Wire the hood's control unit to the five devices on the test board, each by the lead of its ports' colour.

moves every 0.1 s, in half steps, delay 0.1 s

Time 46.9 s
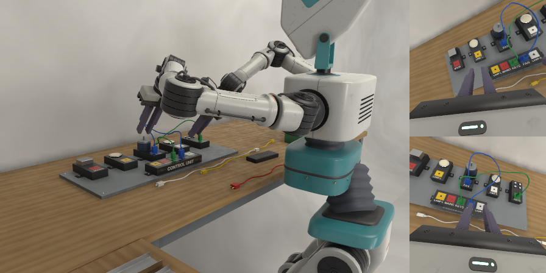C515 R489585588454579541556490582031e566511613 L446577552459586532581518556022e485532456

R571454549502466453500 L528486485457532498500
R575464551503464450500 L526490486457532498500
R576474555503464450500 L524494485457530498500
R578482559503466450500 L523498483458530500500
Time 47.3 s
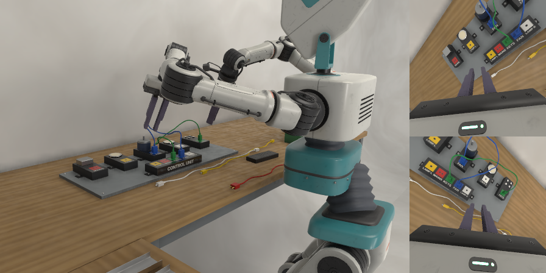C515 R506575599475591533525473593022e577506624 L452574549466593512592530526022e484526467

R580492562503466450500e527500525 L520500482459530497500e503474545
R580498562503466450500 L518506481459530497500
R581506564503466450500 L518514481457530498500
R580518567503466450500e518504516 L516522482457532498500e509474547
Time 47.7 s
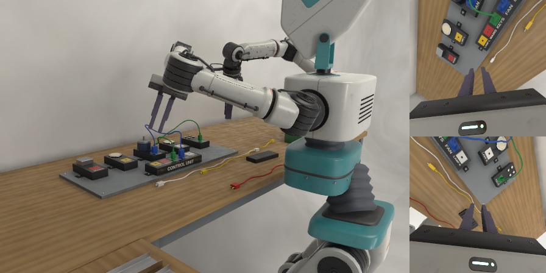C515 R523574612502595532489468594022e584506631 L457574545468594489595531493022e484521477

R577530570504466452500e517498512 L513532485459532497500e515466546
R574538569502466453500e512498508 L510542484461530496500e511478548
R570554569502466453500e504506509 L508556485459530497500e509490553
R565566569504468456500e498524514 L508568488461528496500e507504558
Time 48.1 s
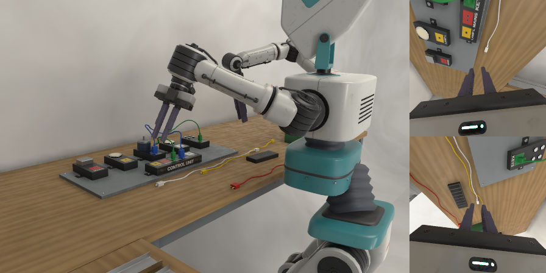C515 R542583630529587539450479584022e588507635 L460585541464586465589520458022e486515491

R559578565503472459500e491540518 L507574490463526497500
R552584560503474463500 L505576491467524500500
R542578551504478470500 L502570495471522500500
R532566540502482477500 L503562496478518499500
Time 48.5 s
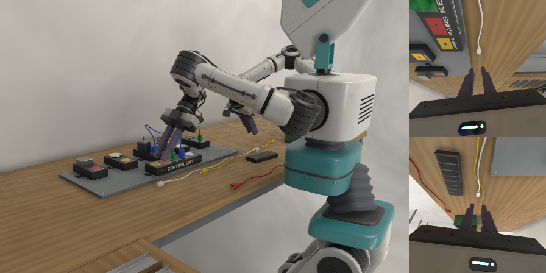C515 R554601643544575549431494572022e586517639 L461601539457575450579505439022e487522503

R521548526501488484500 L501546497485510500500
R512530516502494490500 L501528497492506502500
R506514508503496496500 L502514499496504500500
R503504501 L500508500
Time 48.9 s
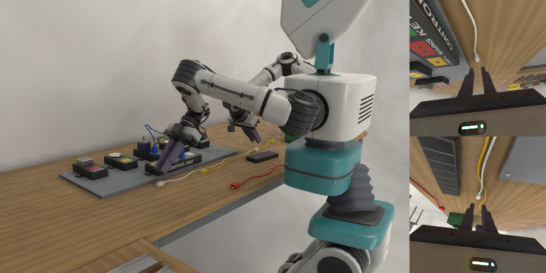C515 R557608648547571553426500567022e584522640 L461608539453571447575500434022e487526508

R500500500500500500500
hold
R500500500
hold
R500502500 L500500500
R502512499500498500500 L503512501
